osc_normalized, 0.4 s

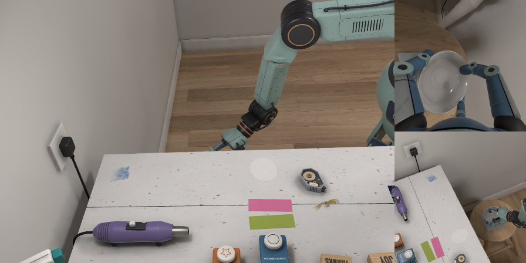R 428 -444 526, 78 -22 -59, 6 -90 42, 83, tips 0 -63 147, 6 3 137, -67 42 145. Camera 1051 315 1512, -46 -61 -65, -74 66 -9

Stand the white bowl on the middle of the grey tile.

[0.001, 0.006, -0.056, -0.012, -0.003, 0.000, 0.04, 0.000, 0.000, 0.000, 0.000, 0.000, 0.000, 0.000, 0.000, 0.000]
